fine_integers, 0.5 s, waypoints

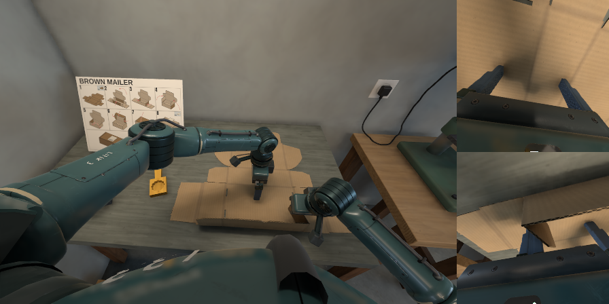R 433 -123 42, 32 7 -95, -20 98 1, 0. L 520 28 15, 0 0 -100, 98 19 0, 110. Base. Head 15 46. Camera 105 21 588, 67 18 -72, 26 -96 0
43295,-12289,4176,-2851,27988,587,0,51955,2811,1483,-20013,-24196,-28,10996,0,0,0,2658,8007

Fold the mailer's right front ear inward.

39951,-8244,3199,-3134,31013,181,0,51837,2843,390,-20053,-24168,-52,11000,-1,-1,-1,2654,8007
